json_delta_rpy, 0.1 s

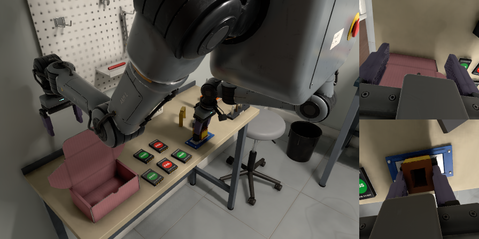R 372 -252 62, 20 0 -98, 0 -100 0, 43. L 608 205 209, 0 0 -100, 0 -100 0, 94. Base. Camera -186 516 732, 55 -62 -55, -75 -66 0

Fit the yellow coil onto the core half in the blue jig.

{"right": {"position": {"x": -0.2, "y": 0.0, "z": -0.8}, "grip": 0.35}}
